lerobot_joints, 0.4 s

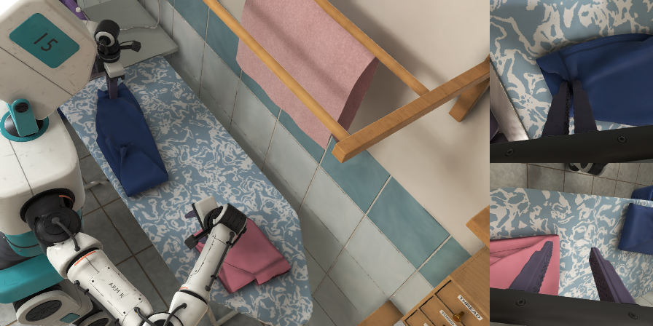R joints 92 78 -93 115 114 -73 33, 381 -250 109, -1 48 -88, -2 88 48, 58. L joints 49 69 -52 112 -103 94 34, 402 360 24, 0 0 -100, -6 -100 0, 7. Torso joints 374. Base. Camera -20 -817 1361, 40 44 -80, 84 -52 14
{"right_j1.pos": 92.1, "right_j2.pos": 77.8, "right_j3.pos": -92.7, "right_j4.pos": 115.4, "right_j5.pos": 114.0, "right_j6.pos": -73.0, "right_j7.pos": 32.6, "right_grip.pos": 46, "left_j1.pos": 49.4, "left_j2.pos": 69.1, "left_j3.pos": -52.2, "left_j4.pos": 111.6, "left_j5.pos": -102.9, "left_j6.pos": 94.3, "left_j7.pos": 34.2, "left_grip.pos": 5, "t1.pos": 373.6, "forward.pos": 0.0, "left.pos": 0.0, "turn_left.pos": 0.0}

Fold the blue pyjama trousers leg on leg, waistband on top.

{"right_j1.pos": 92.1, "right_j2.pos": 77.9, "right_j3.pos": -92.7, "right_j4.pos": 115.4, "right_j5.pos": 114.0, "right_j6.pos": -73.0, "right_j7.pos": 32.6, "right_grip.pos": 46, "left_j1.pos": 55.1, "left_j2.pos": 65.4, "left_j3.pos": -50.0, "left_j4.pos": 114.5, "left_j5.pos": -99.4, "left_j6.pos": 102.4, "left_j7.pos": 40.9, "left_grip.pos": 3, "t1.pos": 373.7, "forward.pos": -0.2, "left.pos": 0.0, "turn_left.pos": 0.0}
